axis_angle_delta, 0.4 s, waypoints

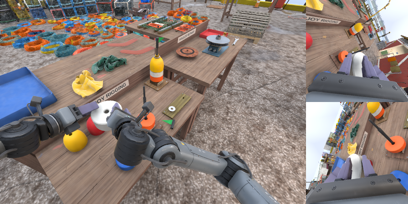R 581 4 1072, 92 9 -38, -22 -69 -69, 33. L 618 108 1073, 65 -66 -38, -27 -67 69, 33. Base. Head -16 46. Camera 237 -22 1447, 67 -19 -72, -28 -96 0

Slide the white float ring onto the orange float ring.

right position: 6.0 -6.0 3.8; rotation: 0.79 -0.59 -0.19 1.4; gripper: 3.2
left position: 5.7 -7.3 3.7; rotation: -0.50 0.17 -0.85 1.9; gripper: 3.2
head: 0.0 0.1
